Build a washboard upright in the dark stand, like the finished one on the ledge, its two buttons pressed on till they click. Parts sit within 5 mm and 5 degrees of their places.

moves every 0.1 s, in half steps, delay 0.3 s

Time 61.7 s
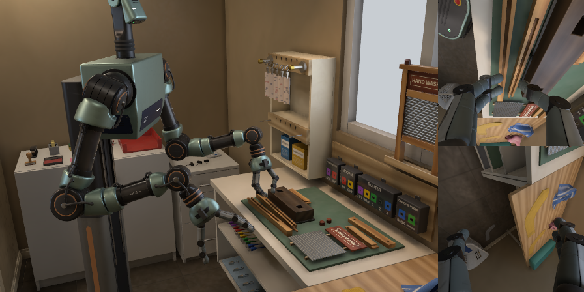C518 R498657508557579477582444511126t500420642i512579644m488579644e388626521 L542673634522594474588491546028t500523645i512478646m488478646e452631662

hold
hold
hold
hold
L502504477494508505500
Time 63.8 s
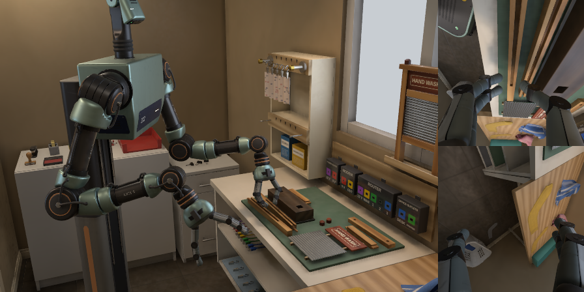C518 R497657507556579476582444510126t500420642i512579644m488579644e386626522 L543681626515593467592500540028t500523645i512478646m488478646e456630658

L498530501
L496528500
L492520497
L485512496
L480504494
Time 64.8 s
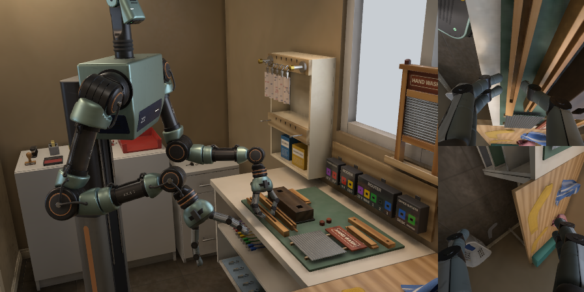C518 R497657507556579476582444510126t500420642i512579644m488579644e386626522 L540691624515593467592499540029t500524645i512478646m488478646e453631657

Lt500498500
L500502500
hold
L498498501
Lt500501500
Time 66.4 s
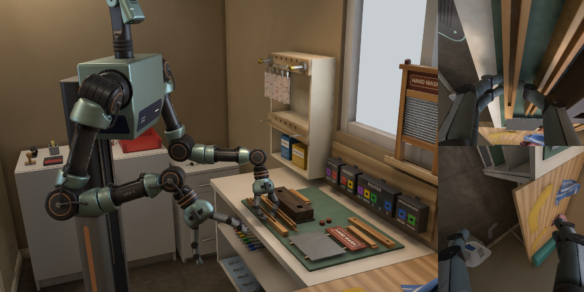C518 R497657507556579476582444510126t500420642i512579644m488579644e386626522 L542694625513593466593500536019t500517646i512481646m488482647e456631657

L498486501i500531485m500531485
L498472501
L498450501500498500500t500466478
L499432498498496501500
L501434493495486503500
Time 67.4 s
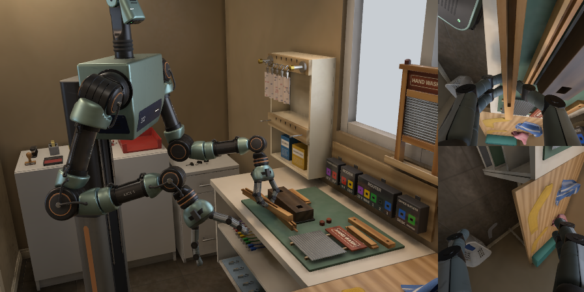C518 R497657507556579476582444510126t500420642i512579644m488579644e386626522 L542678622516591462585507552015t500514644i512482646m488482646e455631658

L520480495470444530500
L521476499470446534500
L522472505472448538500
L522468509473450540500
L524462513472450543500
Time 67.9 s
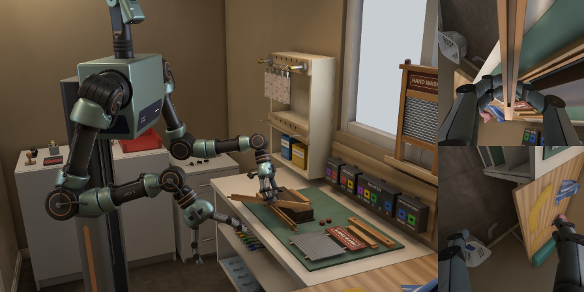C518 R497657507556579476582444510126t500420642i512579644m488579644e386626522 L547673619518583447544541580015t500514644i512482646m488482646e458630663

L525460515473452544500
L527456518473452546500
L527454518473454546500
L527452520473456546500
L526450521472456549500
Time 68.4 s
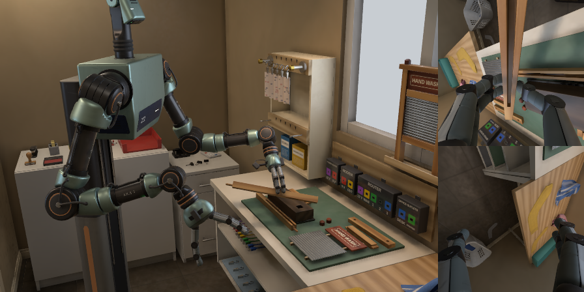C518 R497657507556579476582444510126t500420642i512579644m488579644e386626522 L554664622513575435487567574015t500514644i512482646m488482646e467625670

L527448523472454549500
L525450519472456547500
L524452517472456547500t500466479i500531484m500531484
L524456517470456548500
L522462514472456547500
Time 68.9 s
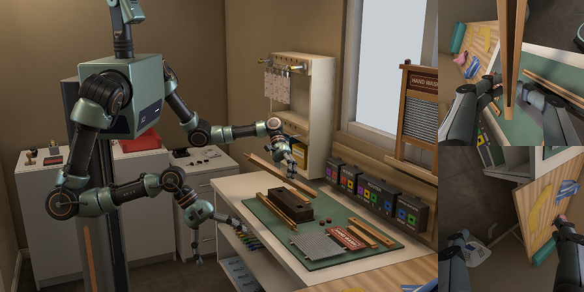C518 R497657507556579476582444510126t500420642i512579644m488579644e386626522 L561652627513562423435564541015t500514644i512482646m488482646e475620677

L523466511469456546500
L519476507468456544500
L518484505466456545500
L514492502469458542500
L511500499472464534500
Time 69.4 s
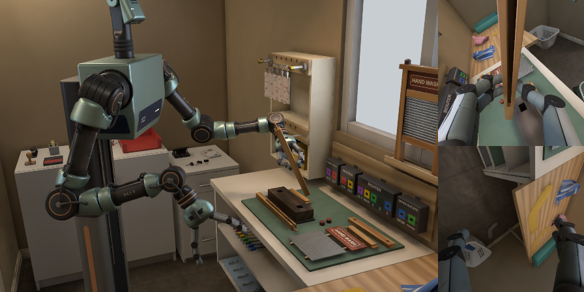C518 R497657507556579476582444510126t500420642i512579644m488579644e386626522 L568642630522547414406534495015t500514644i512482646m488482646e476618682

L506508499480472523500
L504510498487482515500
L501510497493492508500
L499510498
L497506499
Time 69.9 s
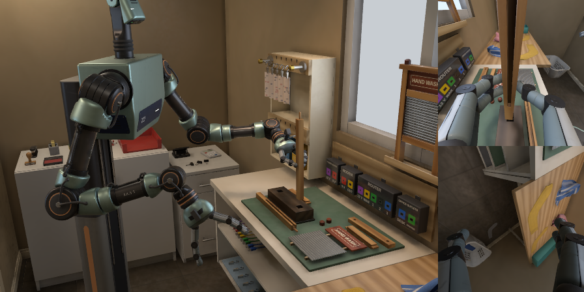C518 R497657507556579476582444510126t500420642i512579644m488579644e386626522 L572643630535536414407503463015t500514644i512482646m488482646e471620683

L497502499502500499500
hold
hold
hold
L498500501
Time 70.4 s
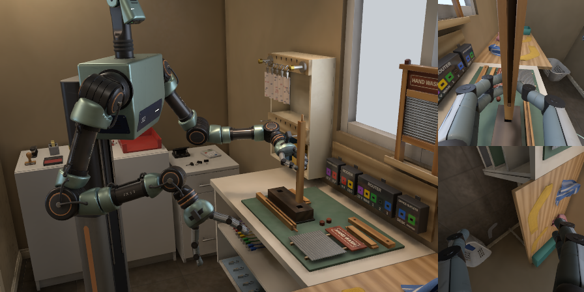C518 R497657507556579476582444510126t500420642i512579644m488579644e386626522 L572645630536536414407501462015t500514644i512482646m488482646e471620682

L498504501
L498508501
L498512501500498500500
L500516500
L500520500
L500520500t500467480m500532483
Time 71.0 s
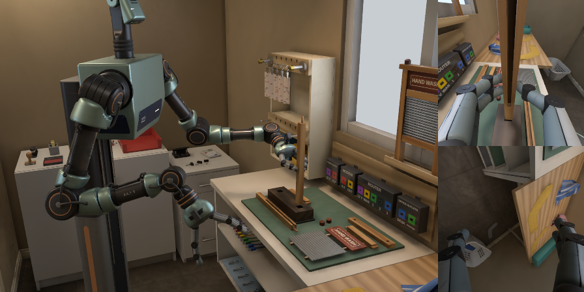C518 R497657507556579476582444510126t500420642i512579644m488579644e386626522 L572647630536536414408502462015t500514644i512482646m488482646e471620681

L498522501
L498526501
L497532499
L497534499
L497532499
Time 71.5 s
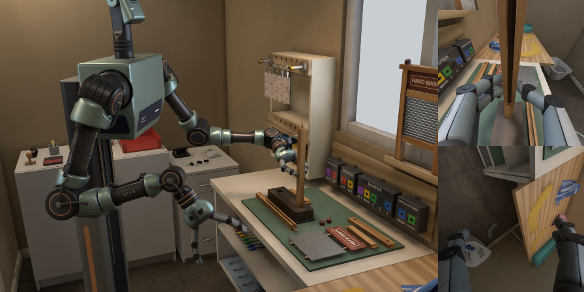C518 R497657507556579476582444510126t500420642i512579644m488579644e386626522 L572653630536536414408502461015t500515644i512482646m488482646e472620679

L498522501
L498512501
hold
L496502500
hold
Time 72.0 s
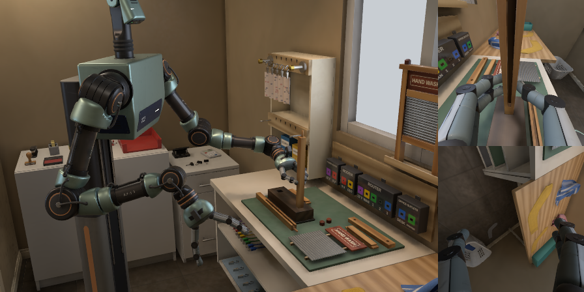C518 R497657507556579476582444510126t500420642i512579644m488579644e386626522 L573661630537536414408502461015t500515644i512482646m488483646e474620677

hold
L498502501t500474487i500525489m500525489
Lt500491496i500509497m500509497
Lt500501500i500499500m500499500
Lt500502500i500498500m500498500
Lt500502500i500496500m500496500
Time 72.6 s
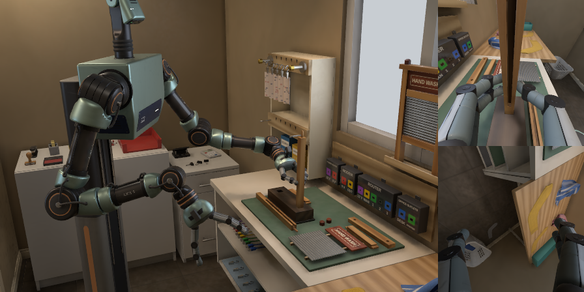C518 R497657507556579476582444510126t500420642i512579644m488579644e386626522 L572661630537536414408502461016t500515645i512482646m488482646e474620677

Lt500503500i500496500m500496500
Lt500506500i500496500m500496500
Li500498500m500498500
hold
hold
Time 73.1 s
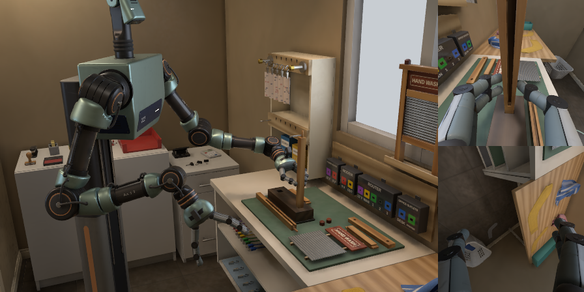C518 R497657507556579476582444510126t500420642i512579644m488579644e386626522 L572661630536536414408502461026t500520645i512477646m488478646e474620677

hold
hold
L497496504
L492490515
L482484531
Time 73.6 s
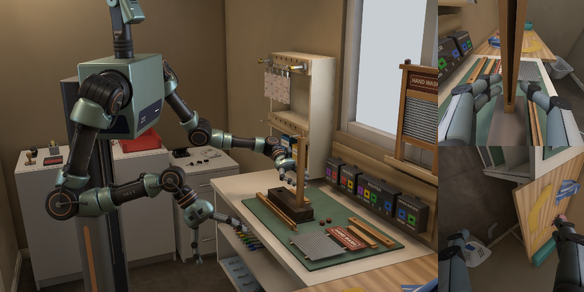C518 R497657507556579476582444510126t500420642i512579644m488579644e386626522 L572661630536536414408502461030t500524645i512477646m488477646e474620677

L470484543503500501500
L456492546509504505500t500505500i500495500m500495500
L434510530521510512500t500514500i500487500m500487500
L412528507535516521500t500521500i500479500m500479500
L397538479544518527500t500526500i500474500m500474500
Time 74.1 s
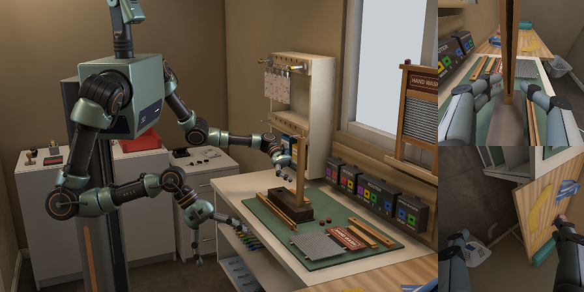C518 R497657507556579476582444510126t500420642i512579644m488579644e386626522 L567659638535539415407501462032t500525645i512476646m488476646e468621685

L392538465551516533500t500528500i500472500m500472500
L407532463558510532500t500528500i500474500m500474500
L429524472562502528500t500519500i500479499m500479499
L455516484564494522500t500510500
L476510496565492515500t500504500
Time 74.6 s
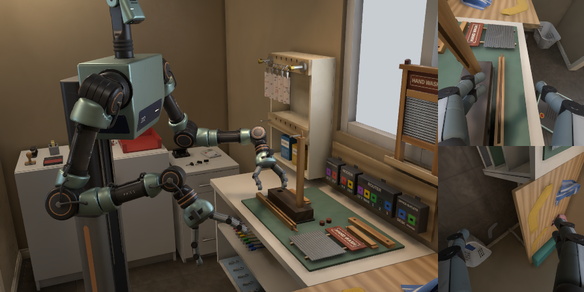C518 R497657507556579476582444510126t500420642i512579644m488579644e386626522 L542669635512575435404491473103t500561646i512441647m488441647e456626683

L494508505562494510500m500498500
L501510511560498509500
L502514513546504507500
L503518510531506505500
L501522506516506501500
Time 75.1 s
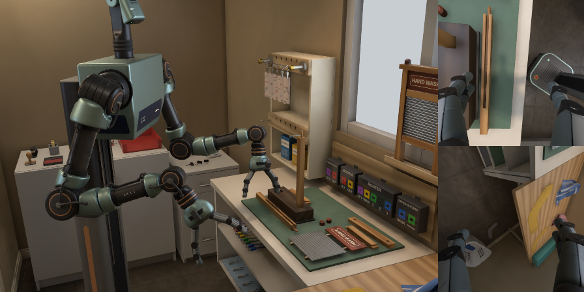C518 R497657507556579476582444510126t500420642i512579644m488579644e386626522 L536673635502599485407497463126t500572646i512429646m488429646e457630658

L499518503
L498514501
L498508501
hold
hold
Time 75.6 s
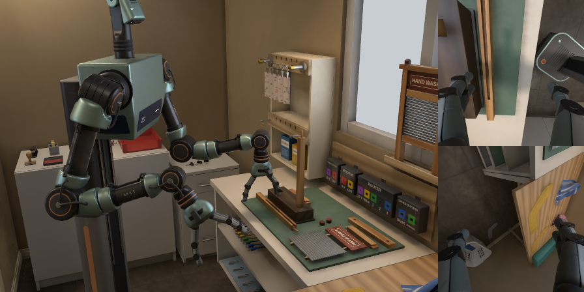C518 R497657507556579476582444510126t500420642i512579644m488579644e386626522 L536678637500600500406500466126t500572646i512429646m488429647e458630651

hold
L498506501
L498514501
L498524501
L500530500
L500532500
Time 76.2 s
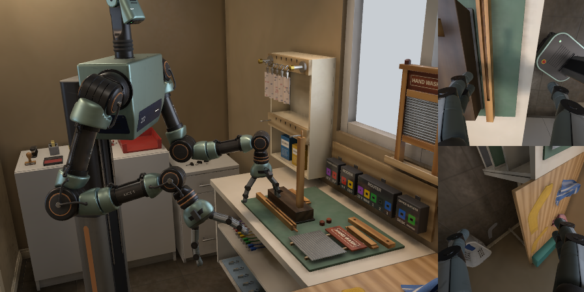C518 R497657507556579476582444510126t500420642i512579644m488579644e386626522 L536679637500600499406500466126t500572646i512429646m488429647e458630651

L498532501
L496528502
L493524499
L485514496
L477504493
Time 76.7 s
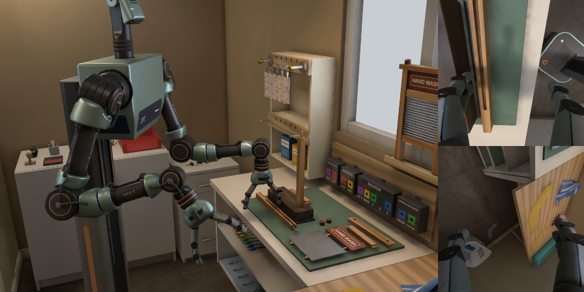C518 R497657507556579476582444510126t500420642i512579644m488579644e386626522 L536688637500600499406500466126t500572646i512429646m488429647e458630651

L471500492i500501501
L471500490501500502500m500502501
L473500491m500502501
L479496493m500503501
L485482496i500503501m500503501
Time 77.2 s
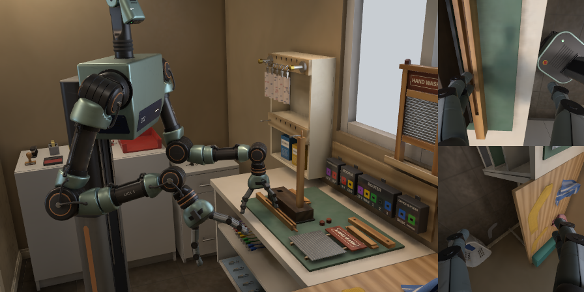C518 R497657507556579476582444510126t500420642i512579644m488579644e386626522 L532690635501600500406501466126t500572646i512427646m488427646e453631649

L496466500
L501458502i500501500m500501500
L502462504t500496500i500503500m500503500
L505474506503500501500t500488500i500511500m500511500
L508490507505500502500i500511500m500511500
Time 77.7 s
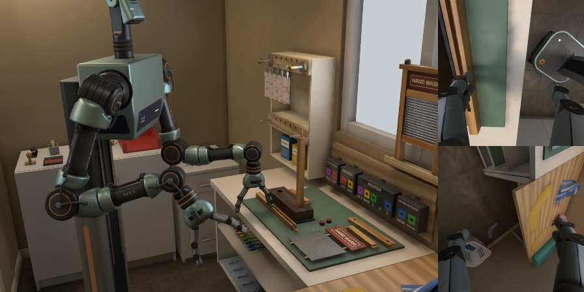C518 R497657507556579476582444510126t500420642i512579644m488579644e386626522 L529686634500600500406500466125t500572646i512430647m488430647e450631648

L511498508505500502500t500490499i500510499m500510499
L509500509505500502500t500494499i500510499m500510499
L509500509505500502500t500495500i500511500m500511500
L508500507t500495500i500512500m500512500
L506500508505500502500t500493500i500512500m500512500
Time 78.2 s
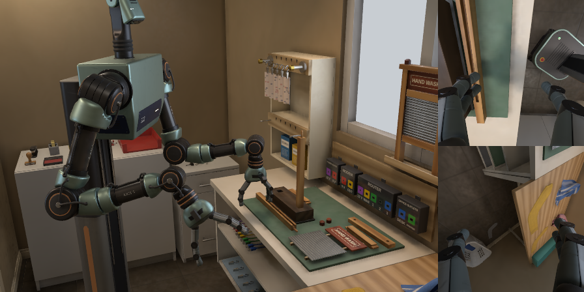C518 R497657507556579476582444510126t500420642i512579644m488579644e386626522 L531682636499600503406500466100t500559645i512443647m488443647e454631648

L507500510t500492500i500512500m500512500
L509500509505500502500t500491500i500512500m500512500
L509500509t500491500i500512500m500512500
L508500507504500500500t500491500i500512500m500512500
L508500507505500502500t500491500i500512500m500512500
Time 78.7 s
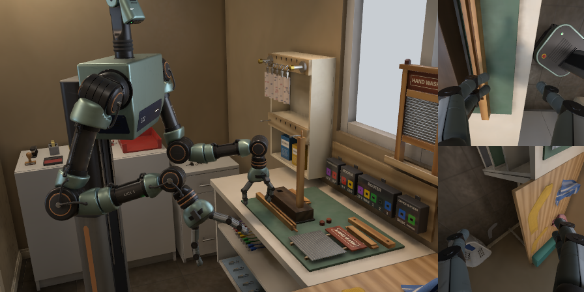C518 R497657507556579476582444510126t500420642i512579644m488579644e386626522 L533682638497600507406500466073t500550645i512460647m488460647e457630648

L508498507505500502500t500488500i500505500m500505500
L509498509505500502500t500488500i500505500m500505500
L509500509t500488500i500503500m500503500
L509500509504500500500t500497499i500504499m500504499
L509500509504500500500t500485496i500514496m500514496
